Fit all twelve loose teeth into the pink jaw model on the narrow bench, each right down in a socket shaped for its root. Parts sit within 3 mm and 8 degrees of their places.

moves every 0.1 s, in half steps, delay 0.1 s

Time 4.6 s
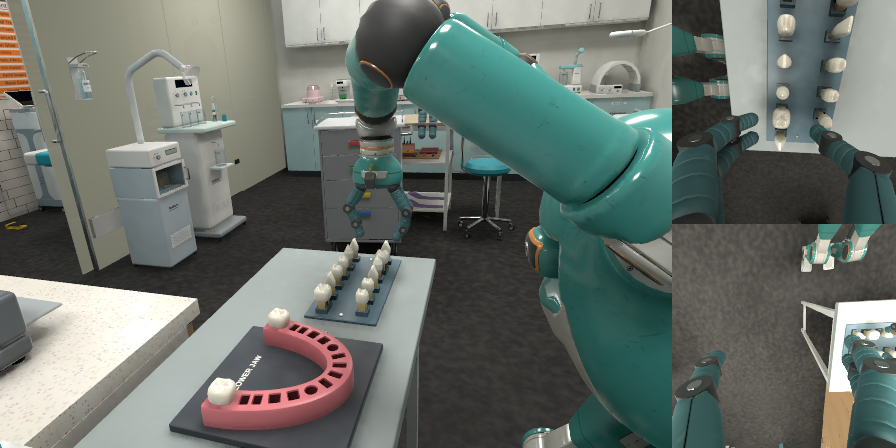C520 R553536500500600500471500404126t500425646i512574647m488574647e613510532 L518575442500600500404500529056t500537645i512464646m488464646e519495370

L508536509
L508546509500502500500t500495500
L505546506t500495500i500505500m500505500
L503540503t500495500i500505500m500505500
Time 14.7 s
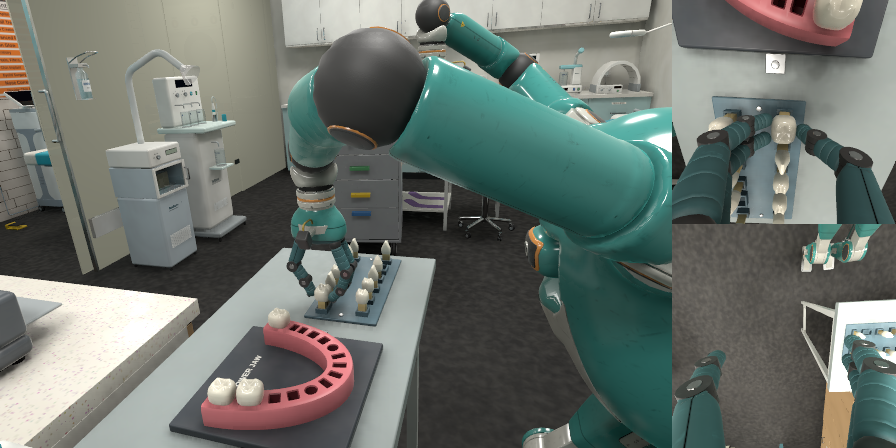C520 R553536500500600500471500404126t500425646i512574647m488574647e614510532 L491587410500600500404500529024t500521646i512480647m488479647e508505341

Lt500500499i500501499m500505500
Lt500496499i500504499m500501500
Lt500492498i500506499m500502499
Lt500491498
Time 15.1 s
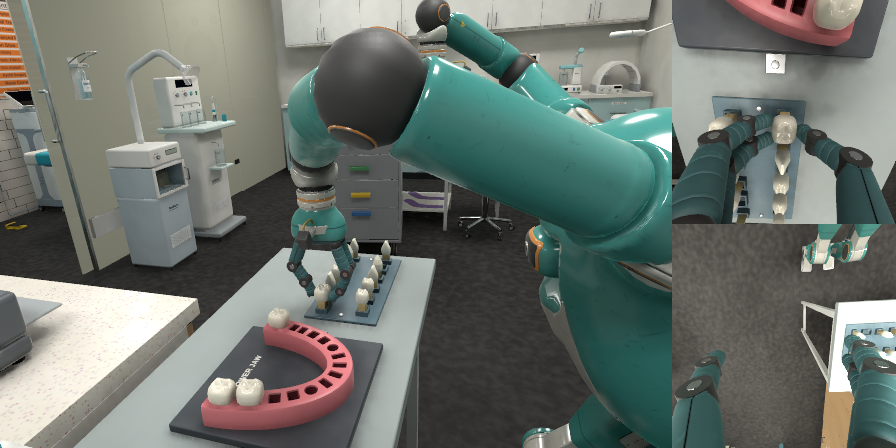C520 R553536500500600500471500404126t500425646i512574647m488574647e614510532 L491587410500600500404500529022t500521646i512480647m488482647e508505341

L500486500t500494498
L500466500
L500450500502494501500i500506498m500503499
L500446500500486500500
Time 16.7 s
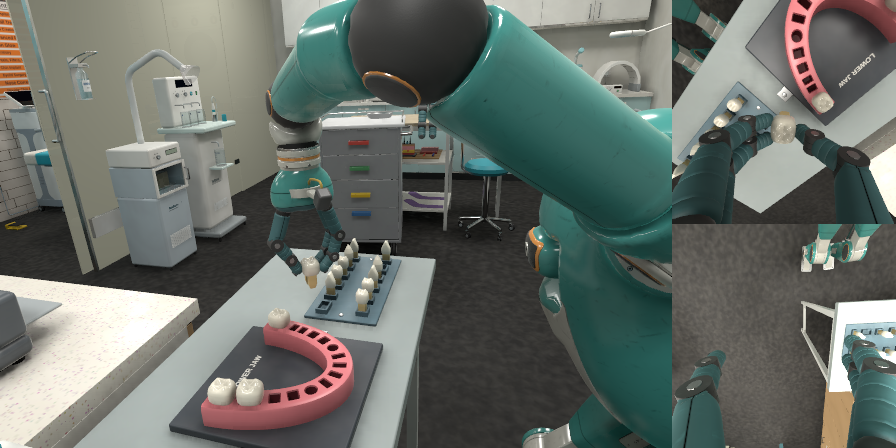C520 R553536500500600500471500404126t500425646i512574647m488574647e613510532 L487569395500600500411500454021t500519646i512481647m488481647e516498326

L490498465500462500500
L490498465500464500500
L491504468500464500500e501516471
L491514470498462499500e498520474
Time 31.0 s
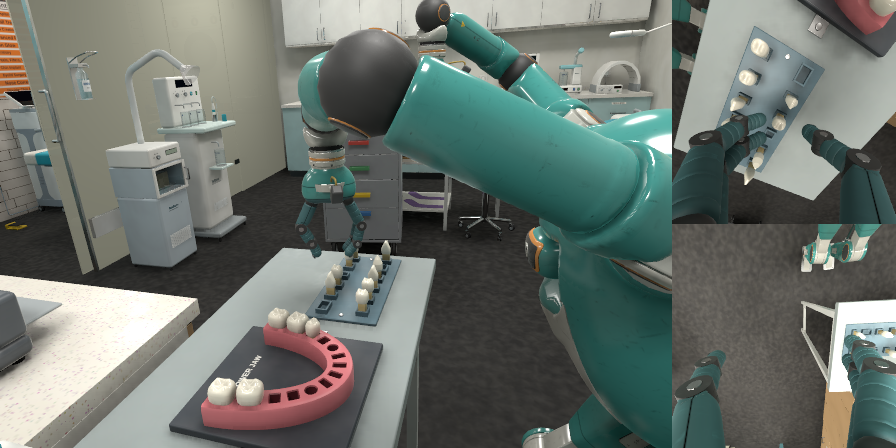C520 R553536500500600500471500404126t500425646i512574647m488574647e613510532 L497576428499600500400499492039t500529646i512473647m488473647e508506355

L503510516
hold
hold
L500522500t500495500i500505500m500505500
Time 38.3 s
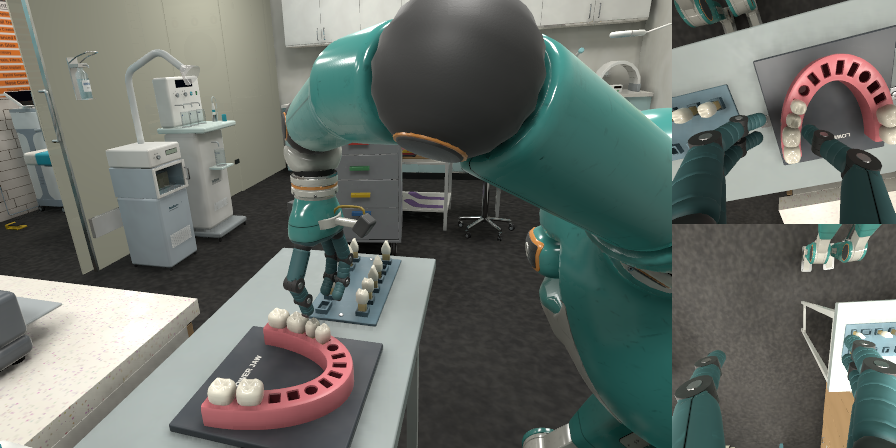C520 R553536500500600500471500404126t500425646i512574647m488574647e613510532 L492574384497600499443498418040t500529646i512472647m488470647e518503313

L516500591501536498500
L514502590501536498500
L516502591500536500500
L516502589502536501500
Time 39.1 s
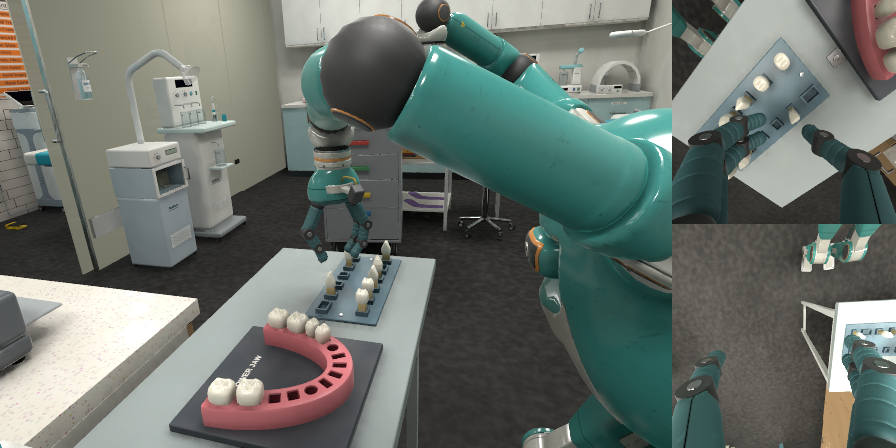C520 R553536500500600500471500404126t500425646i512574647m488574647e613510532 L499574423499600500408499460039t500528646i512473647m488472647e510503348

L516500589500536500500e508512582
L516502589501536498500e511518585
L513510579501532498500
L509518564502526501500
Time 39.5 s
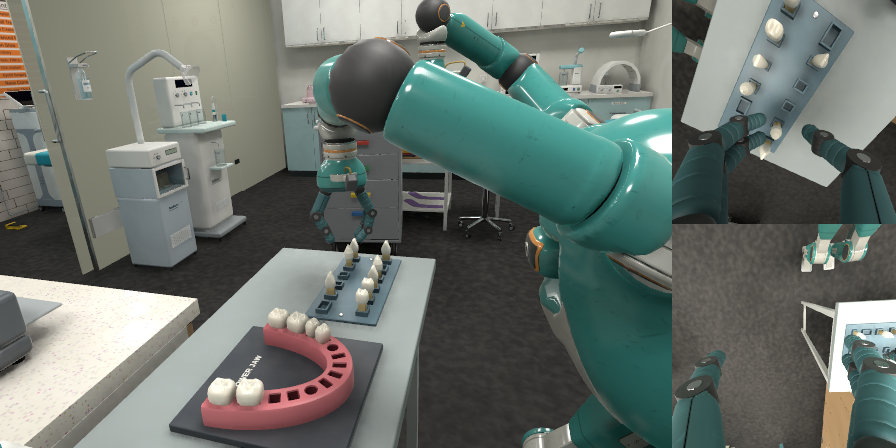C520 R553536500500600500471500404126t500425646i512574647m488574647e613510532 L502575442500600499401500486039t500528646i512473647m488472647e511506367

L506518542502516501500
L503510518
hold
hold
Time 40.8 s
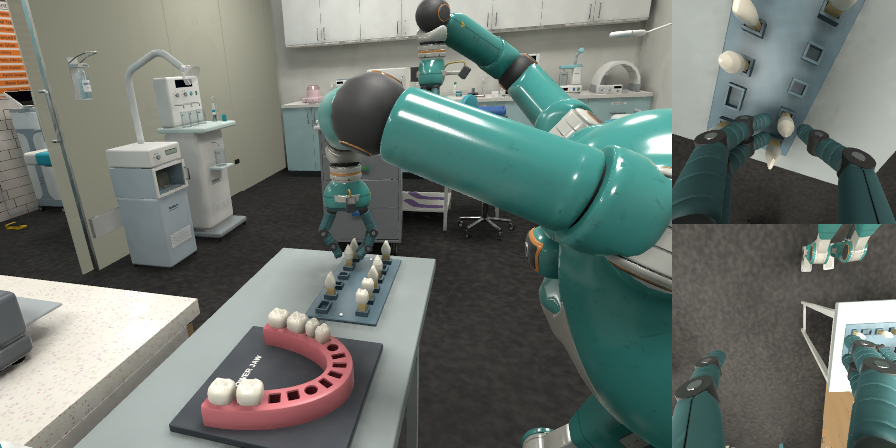C520 R553536500500600500471500404126t500425646i512574647m488574647e613510532 L504587450499600500400499496026t500522645i512479646m488478647e511514377

hold
Lt500497500i500502500m500497500
hold
Lm500497500
Lt500498500i500502500m500497500
Li500502500m500497500
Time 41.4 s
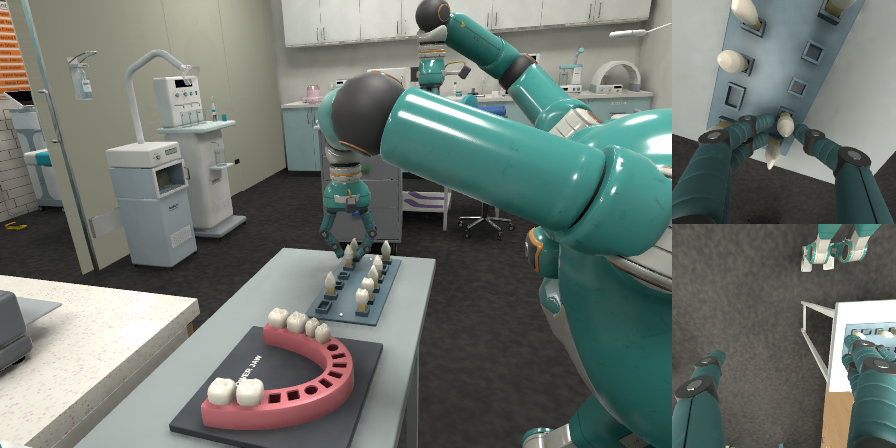C520 R553536500500600500471500404126t500425646i512574647m488574647e613510532 L504587450499600500400499496022t500518645i512482646m488476647e511514377

Li500502500m500497500
Li500503500m500497500
Li500503500m500496500
Li500503500
Li500503500m500496500
Li500503499
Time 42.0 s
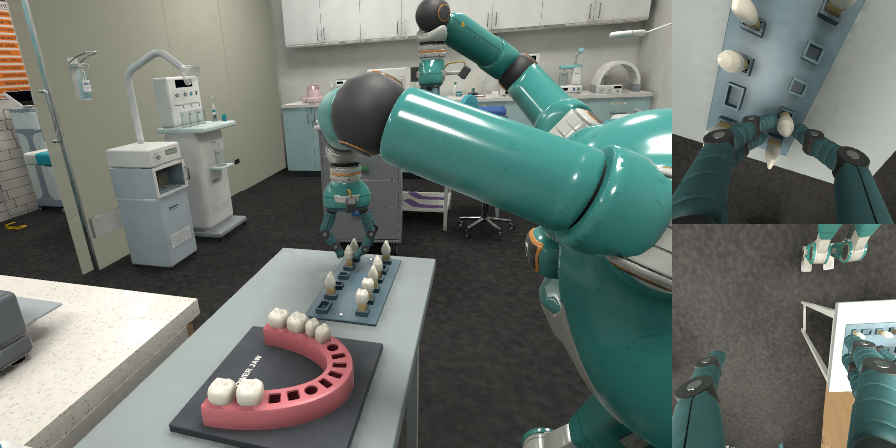C520 R553536500500600500471500404126t500425646i512574647m488574647e613510532 L504587450499600500400499496022t500518645i512486647m488471647e511514377

Li500504499
Li500504499
L500496500t500499500
L500480500t500498500
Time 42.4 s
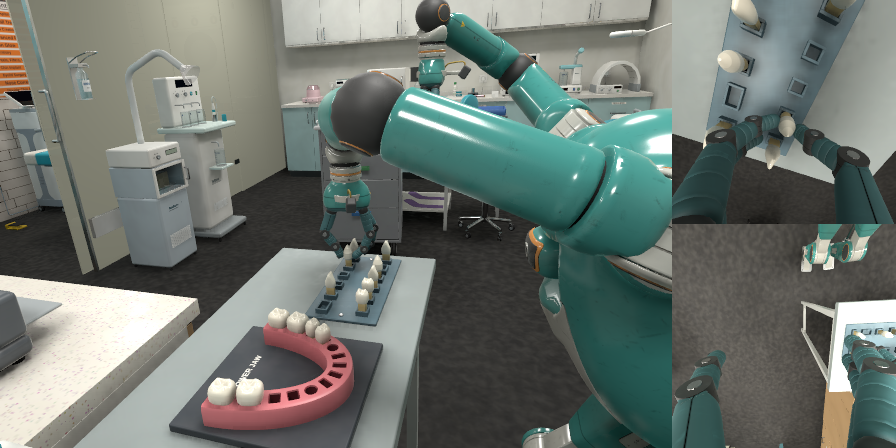C520 R553536500500600500471500404126t500425646i512574647m488574647e613510532 L504587450499600500400499496023t500518646i512488646m488469647e511514377

L500458500500498500500t500497500i500503499
L501434498500492500500
L501422490500486500500t500497500
L494436458500480500500t500497499
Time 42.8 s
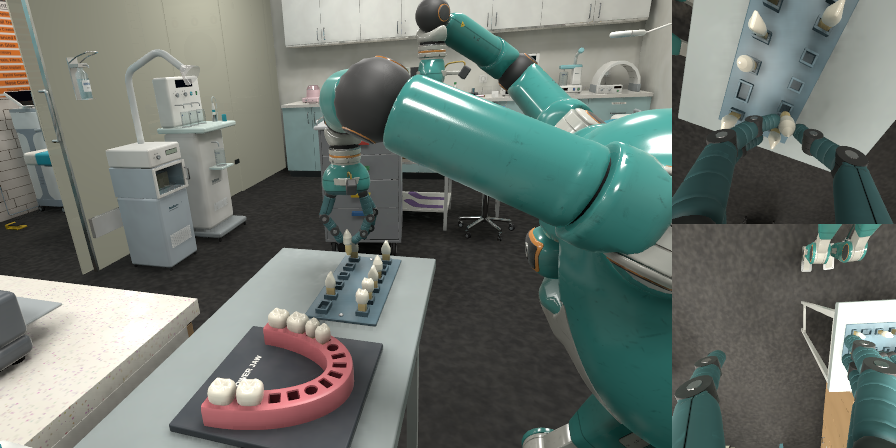C520 R553536500500600500471500404126t500425646i512574647m488574647e613510532 L504574449499600500400499491022t500517646i512488646m488469647e513508375

L490462424500474500500
L487484402500472500500
L488492398501472498500e493474401
L489498396501470498500
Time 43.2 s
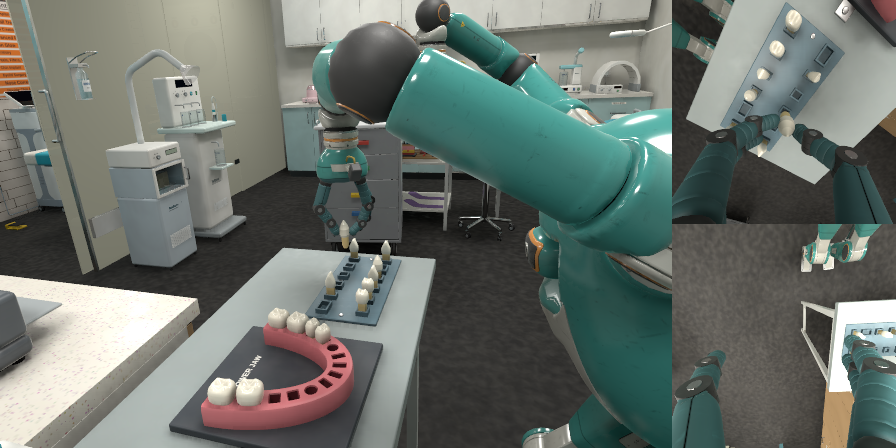C520 R553536500500600500471500404126t500425646i512574647m488574647e613510532 L502569433499600500404499474022t500517646i512488646m488469647e511503361

L489498396500470500500
L489498396498472499500
L488498398498472499500
L488498398498472499500
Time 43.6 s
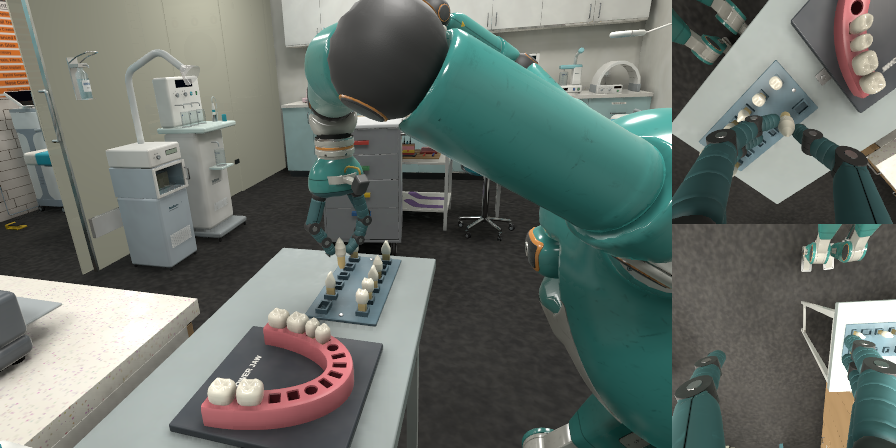C520 R553536500500600500471500404126t500425646i512574647m488574647e614510532 L499569410499600500412499453022t500517646i512488646m488469647e512500339

L486496397498470499500
L486496397498470499500e529504408
L488498398500472500500e534508410
L490506405500474500500e534516418
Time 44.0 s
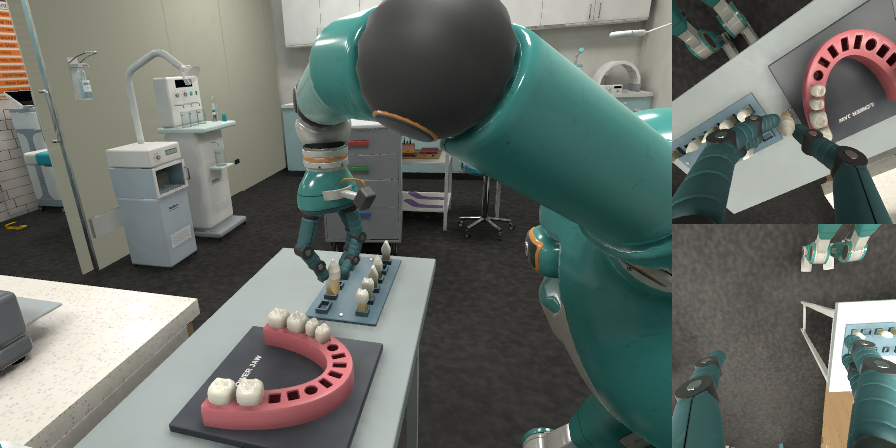C520 R553536500500600500471500404126t500425646i512574647m488574647e614510532 L496568388499600500424499435022t500517646i512488646m488469647e517501318

L491514415498476499500
L493526448498480499500
L496536478500488500500
L499526496
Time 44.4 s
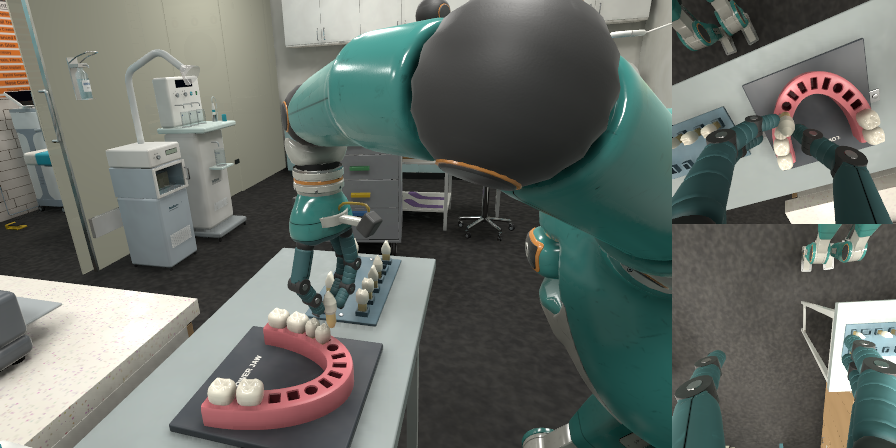C520 R553536500500600500471500404126t500425646i512574647m488574647e613510532 L495572373499600500436500423022t500517646i512488646m488469647e523505304

L500508500498498499500
hold
L500500500500500500500
L500502500
L502512501499500504500
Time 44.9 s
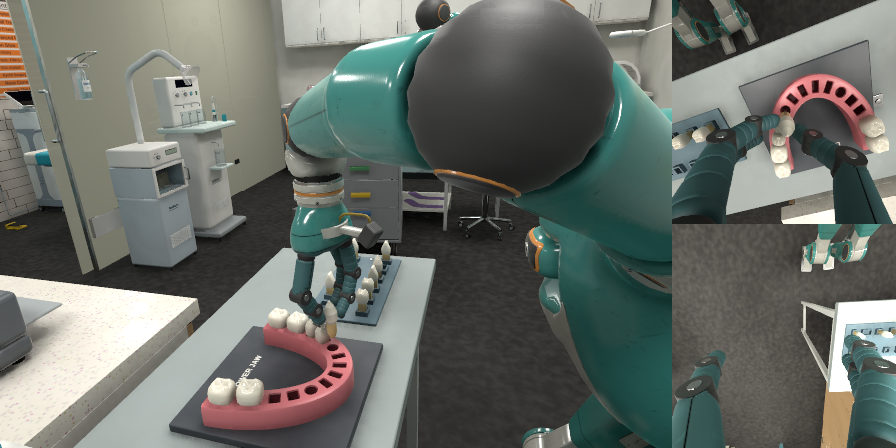C520 R553536500500600500471500404126t500425646i512574647m488574647e613510532 L494574373499600500437499422022t500517646i512488646m488469647e522506303

L501522503496500505500
L501526503
L500522500
L500522500
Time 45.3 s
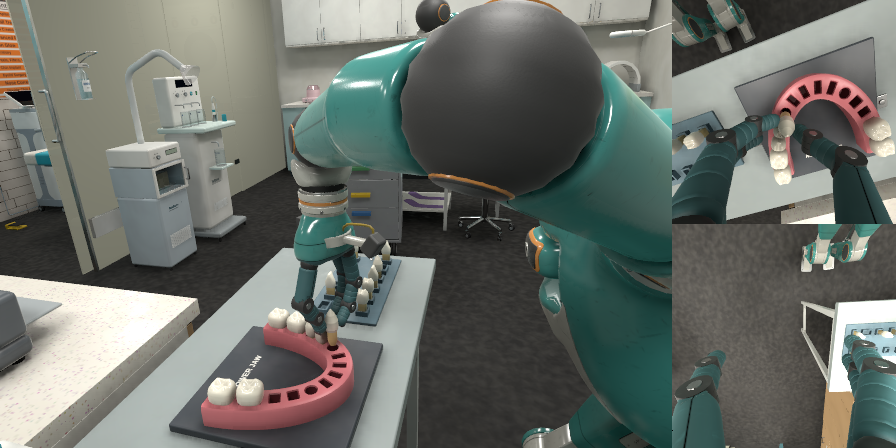C520 R553536500500600500471500404126t500425646i512574647m488574647e613510532 L495579373497600498437497422022t500517646i512488646m488469647e521507304

L500522500
L500522500
L500520500
hold
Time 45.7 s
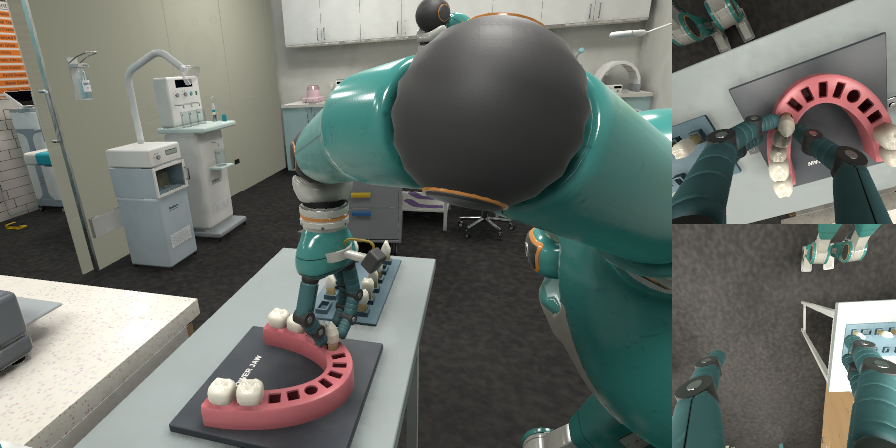C520 R553536500500600500471500404126t500425646i512574647m488574647e613510532 L495583373497600498437497423022t500517646i512488646m488469647e520508304

L500504500
hold
hold
L500500500t500500499i500501500
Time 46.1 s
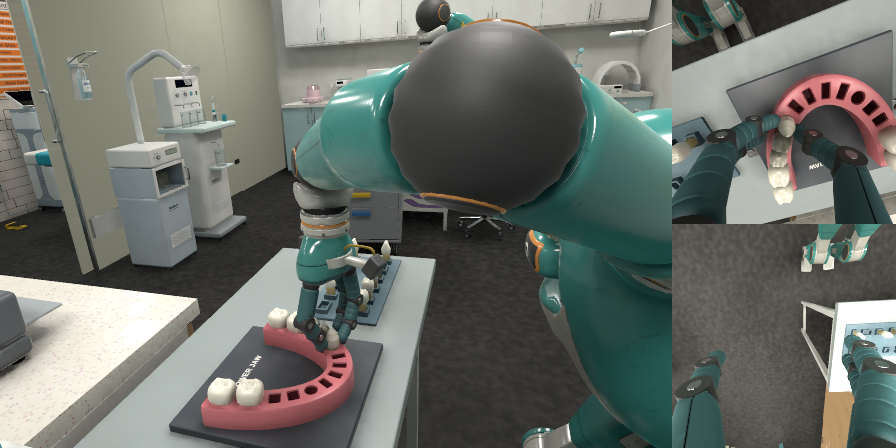C520 R553536500500600500471500404126t500425646i512574647m488574647e613510532 L495584373497600498437497422022t500517646i512488646m488469647e520508305

Lt500499500i500500501
Lt500501500i500498500m500498500
Lt500503500i500497500m500497500
Lt500504500i500495500m500495500
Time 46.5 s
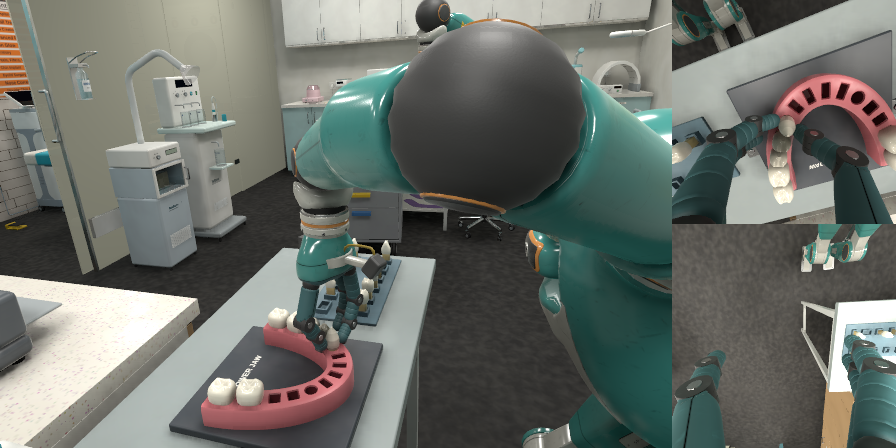C520 R553536500500600500471500404126t500425646i512574647m488574647e613510532 L495584373497600498437497422023t500518646i512487646m488468647e520508305

Lt500511500i500487500m500492500
Lt500511500i500482500m500493500
L500482500t500506500i500485500m500499500
L501454503i500495500m500503500e511480499
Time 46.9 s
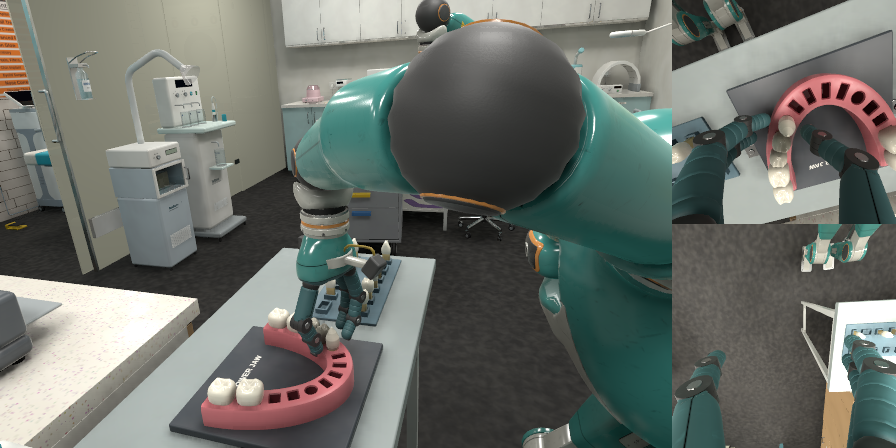C520 R553536500500600500471500404126t500425646i512574647m488574647e613510532 L495583373497600498437497422046t500529646i512472646m488461647e520508304

L509444526500506500500i500501500m500506500
L521458561500518500500m500507500
L529480589500528500500m500508500
L532494600501532498500m500507500
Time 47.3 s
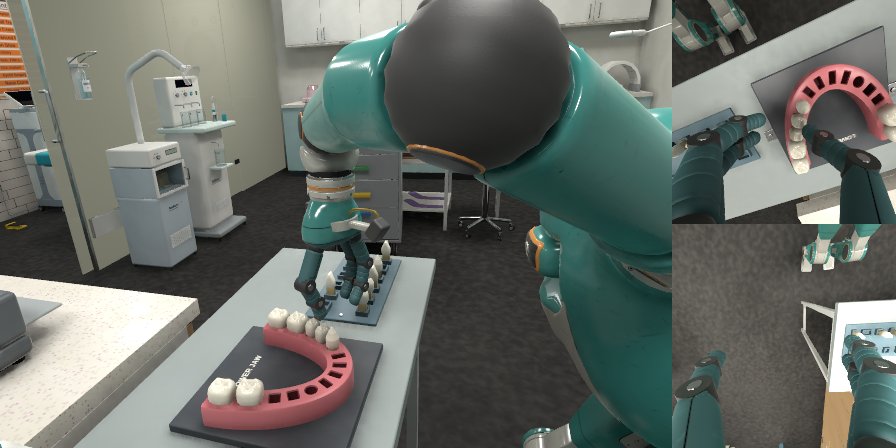C520 R554536500500600500471500404126t500425646i512574647m488574647e614510532 L498574381497600498430497428042t500529646i512472646m488467647e520504309

L535500601501532498500e474480590
L536500599501530498500e480482592
L535500601503530499500e483490593
L533502602503530499500e487496596
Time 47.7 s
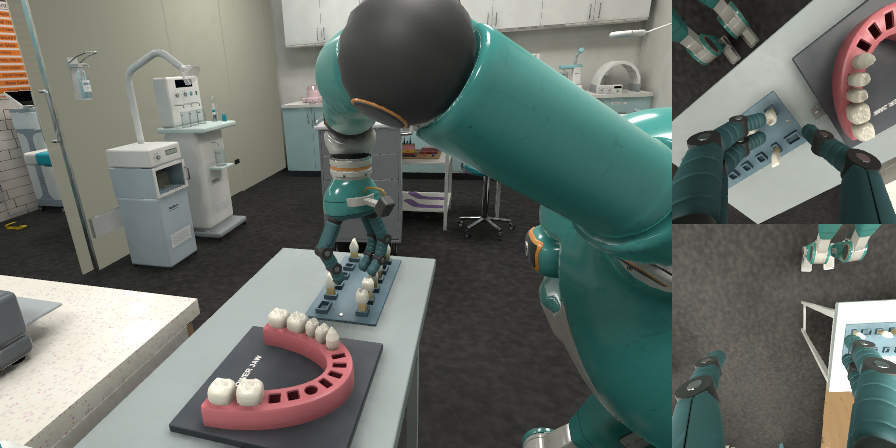C520 R553536500500600500471500404126t500425646i512574647m488574647e613510532 L506574406498600499414498449039t500529646i512473646m488473647e513499333

L534500601501530498500
L535500601500530500500
L535502601502532501500
L534502601503532499500
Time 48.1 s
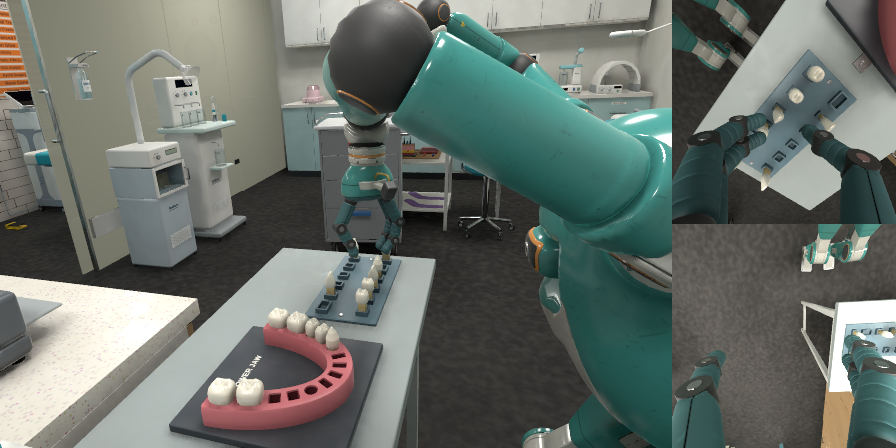C520 R553536500500600500471500404126t500425646i512574647m488574647e613510532 L514574428498600500405498470039t500529646i512473646m488473647e512500355

L534502599501530498500
L533502596501528498500
L529508587501526498500
L523518566500520500500
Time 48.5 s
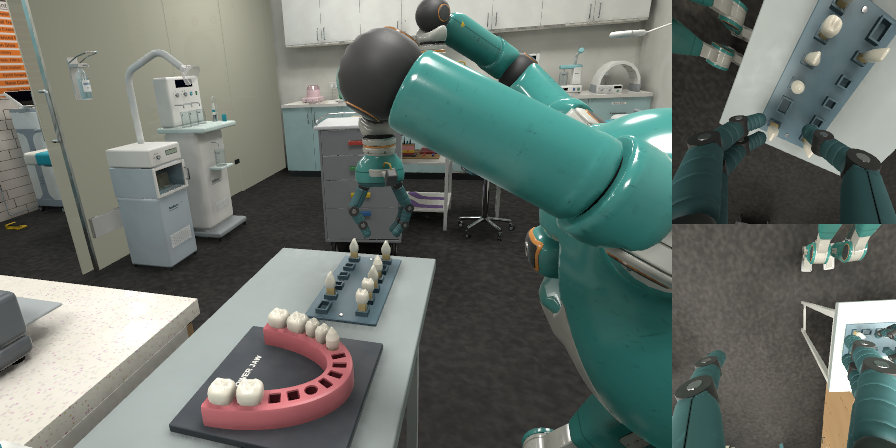C520 R553536500500600500471500404126t500425646i512574647m488574647e613510532 L520575447500600500401500489039t500529646i512473646m488473647e514503371

L515518540502512501500
L505508516
hold
hold
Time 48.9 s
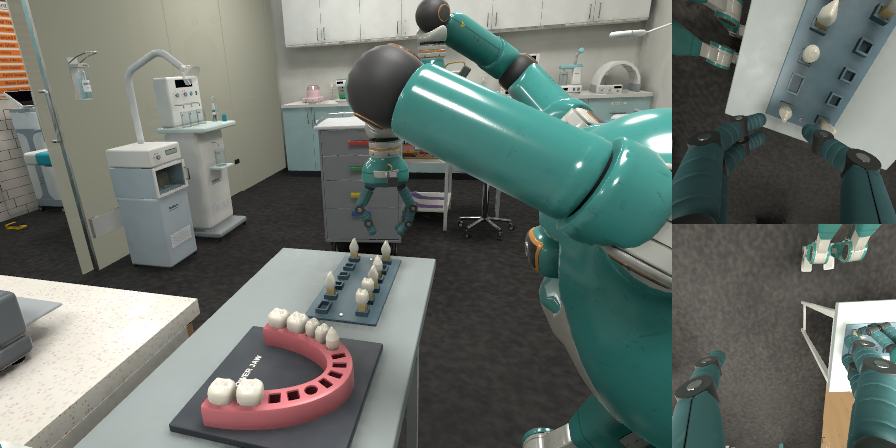C520 R553536500500600500471500404126t500425646i512574647m488574647e613510532 L523578454500600500400500497039t500529646i512473646m488473647e516507381

hold
L500524500t500494500i500504501m500505500
L499544502
L498548499i500505500m500505500
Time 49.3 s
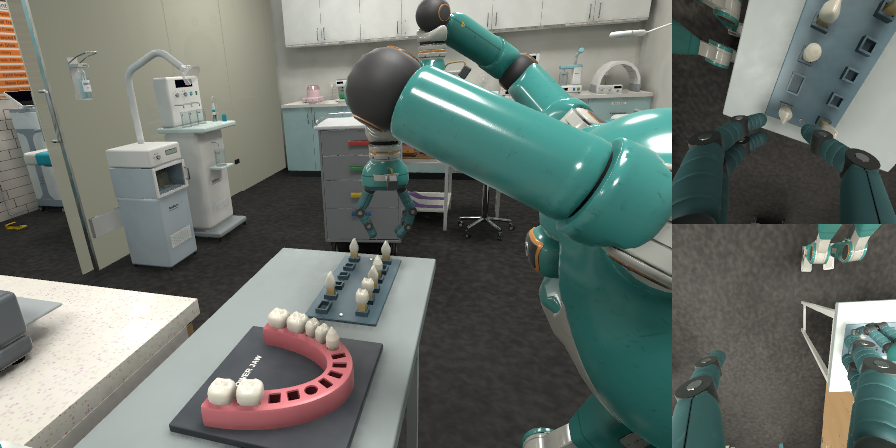C520 R553536500500600500471500404126t500425646i512574647m488574647e613510532 L523581454500600500400500497035t500526646i512474647m488475647e516508381

L498536499t500497499i500502499m500502499
L500522500t500494498i500505499m500504499e501504504
Lt500499500i500502500m500501500
hold
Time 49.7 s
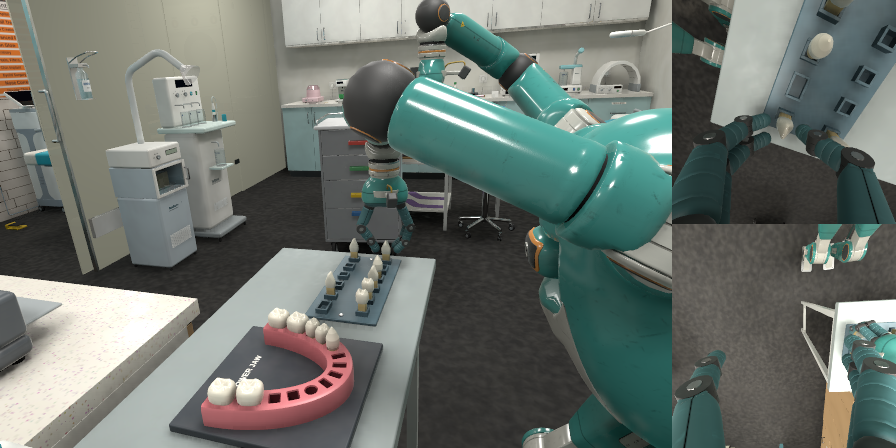C520 R553536500500600500471500404126t500425646i512574647m488574647e613510532 L523587454500600500400500497025t500520645i512479646m488479646e515511382

hold
Lt500497500i500502500m500497500
Li500502501m500497500
Lm500497500
Li500503500m500497500
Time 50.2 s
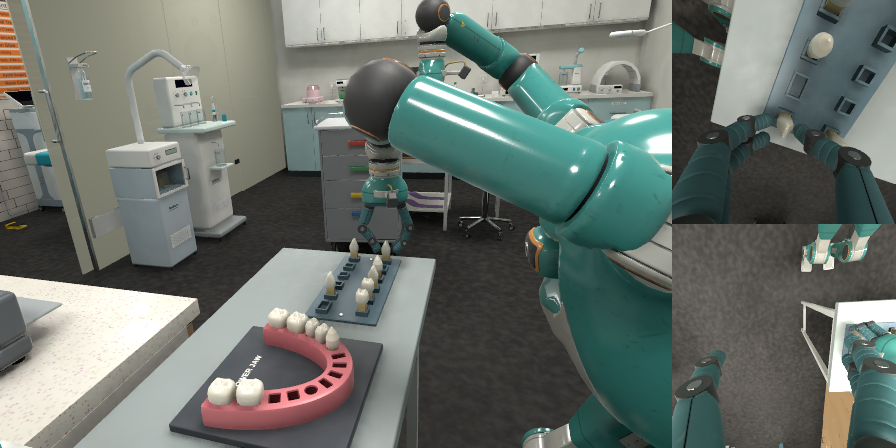C520 R553536500500600500471500404126t500425646i512574647m488574647e613510532 L523587454500600500400500497023t500518645i512480647m488476647e515511382

Lt500499500i500504499m500497500
Li500504499m500497500
Li500504499m500496500
hold
Li500503500m500496500
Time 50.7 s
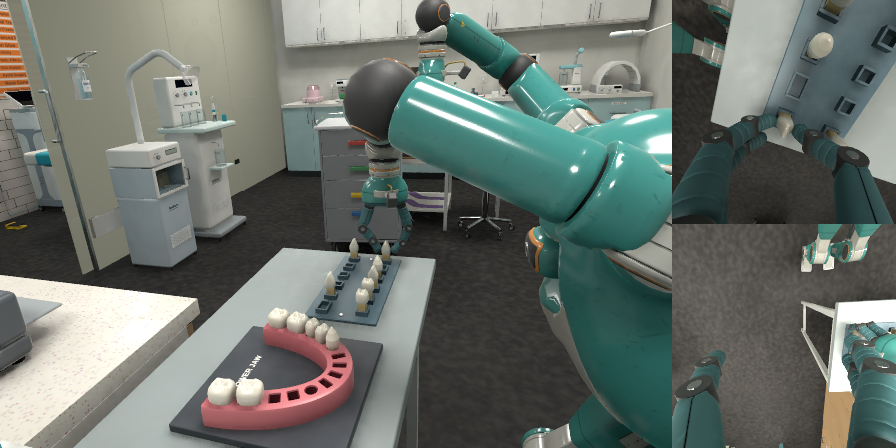C520 R553536500500600500471500404126t500425646i512574647m488574647e613510532 L523587454500600500400500497022t500517645i512485646m488472647e515511382

Li500503500
Li500503500
Li500504499
L500498500
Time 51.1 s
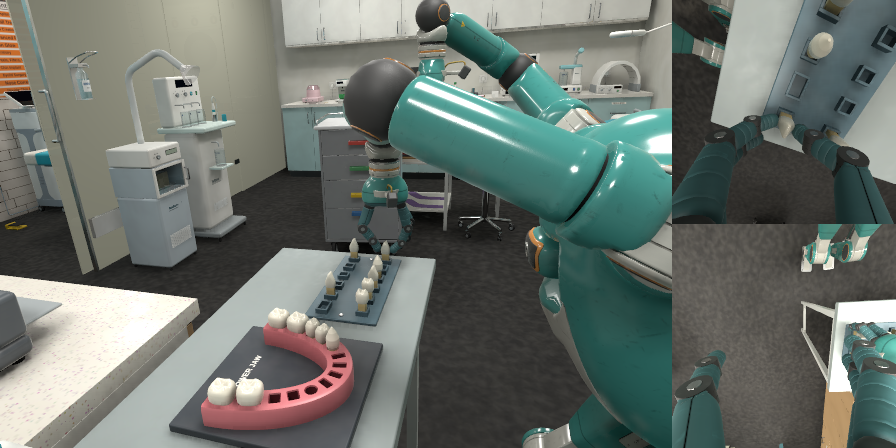C520 R553536500500600500471500404126t500425646i512574647m488574647e613510532 L523587454500600500400500497023t500518645i512487647m488469647e515511382

L500480500
L500458500t500498500
L499432497500496500500
L497420489500490500500t500497500
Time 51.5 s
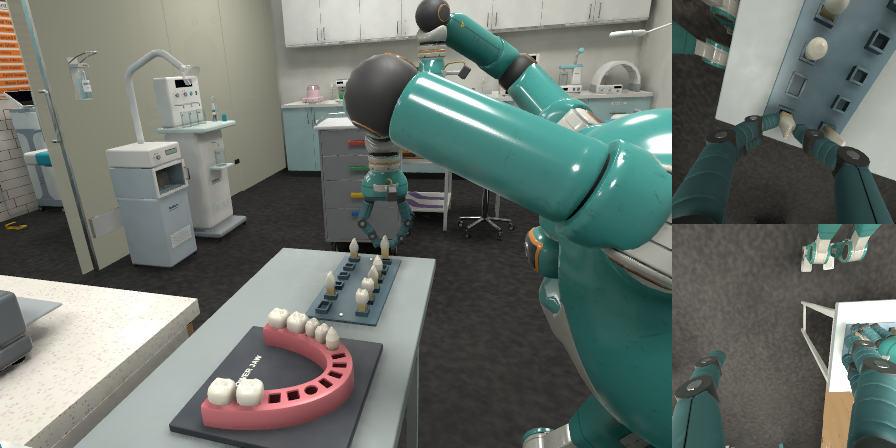C520 R553536500500600500471500404126t500425646i512574647m488574647e613510532 L523581454500600500400500497023t500518646i512487646m488469647e516507380

L488436457500486500500
L478464424500484500500
L471486405500482500500
L470496401500482500500
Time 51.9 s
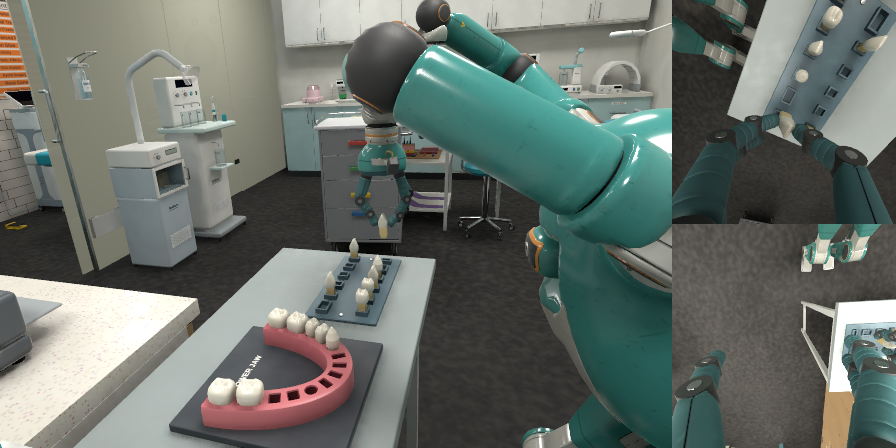C520 R553536500500600500471500404126t500425646i512574647m488574647e613510532 L519569443499600501401499486022t500517646i512487646m488469647e514500365

L470498401498484499500
L469498398498484499500e495490402
L469500398498482499500e501492402
L470498401500482500500
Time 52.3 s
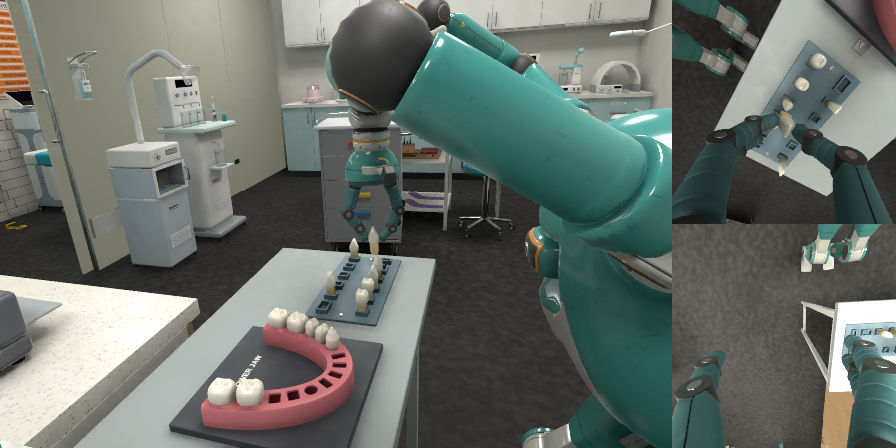C520 R553536500500600500471500404126t500425646i512574647m488574647e613510532 L514569424499600500403499475022t500517646i512487646m488469647e512499349

L470498401500482500500
L470498401498482499500
L470498401498482499500
L470498401498484499500e527512408
